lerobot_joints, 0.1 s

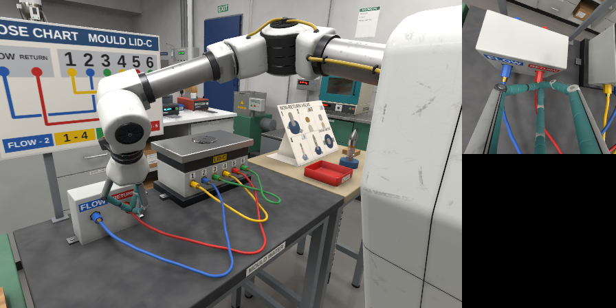R joints 103 -1 -111 81 -106 73 6, 601 129 80, 48 -10 -87, -17 -98 1, 0, tips 0 -5 197, 4 2 199, -5 8 201. Torso joints 368. Base. Camera -15 268 429, 77 -55 -32, -57 -82 4
{"j1.pos": 103.2, "j2.pos": -0.9, "j3.pos": -111.3, "j4.pos": 80.6, "j5.pos": -105.5, "j6.pos": 73.0, "j7.pos": 6.3, "grip.pos": 0, "thumb_x.pos": 0.0, "thumb_y.pos": -5.0, "thumb_z.pos": 197.3, "index_x.pos": 4.5, "index_y.pos": 1.9, "index_z.pos": 198.7, "middle_x.pos": -5.1, "middle_y.pos": 7.8, "middle_z.pos": 200.6, "t1.pos": 368.5, "forward.pos": 0.0, "left.pos": 0.0, "turn_left.pos": 0.0}

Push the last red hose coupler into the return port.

{"j1.pos": 103.1, "j2.pos": -0.8, "j3.pos": -111.4, "j4.pos": 80.7, "j5.pos": -105.4, "j6.pos": 73.0, "j7.pos": 6.3, "grip.pos": 3, "thumb_x.pos": 0.0, "thumb_y.pos": -16.0, "thumb_z.pos": 198.3, "index_x.pos": 5.5, "index_y.pos": 2.9, "index_z.pos": 199.7, "middle_x.pos": -5.4, "middle_y.pos": 3.4, "middle_z.pos": 199.8, "t1.pos": 368.4, "forward.pos": -0.2, "left.pos": 0.1, "turn_left.pos": 0.0}
